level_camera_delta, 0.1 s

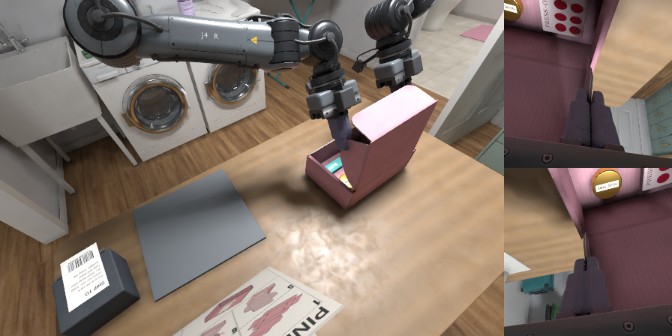R 167 381 378, 27 82 -50, 88 -1 47, 2. L 341 386 488, 32 83 -46, 82 0 57, 6. Base. Camera 1418, -7 76 65, 100 9 0

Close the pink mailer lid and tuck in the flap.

R506503506502513500498 L493499496499486500494 B500500500
